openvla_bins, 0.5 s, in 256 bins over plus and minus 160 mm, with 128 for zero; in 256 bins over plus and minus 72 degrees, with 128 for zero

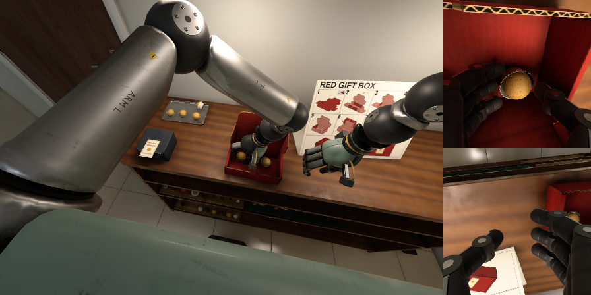R 302 66 528, -11 47 87, -97 -24 0, 31, tips 0 -25 145, 23 24 147, 0 24 147, -23 24 147. L 82 31 672, -28 38 88, -92 -36 -14, 42, tips 0 29 145, 23 -22 145, 0 -31 147, -23 -24 146. Base. Head 11 55. Camera 605, 0 -57 -82

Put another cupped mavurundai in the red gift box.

128 128 128 128 128 128 63 128 128 128 128 128 128 128 128 128 128 128 128 139 118 77 128 128 128 85 128 128 128 128 125 128 128 129 128 128 126 128 128 128 128 128 128
